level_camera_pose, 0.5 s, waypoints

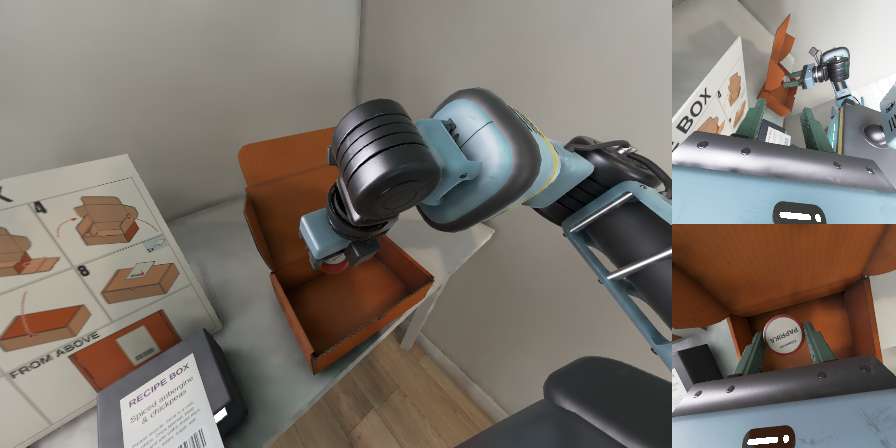R -4 270 243, -20 92 35, 86 0 50, 53. L -331 82 145, 82 42 39, 57 -51 -65, 50. Base. Head -19 40. Camera 391, 0 65 76, 100 0 0
R499568311480592535586500550053 L417521286582542539557449435050 B500500500 E500500

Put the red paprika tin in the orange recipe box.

R489588310480592535586500551050 L417520286 E497499
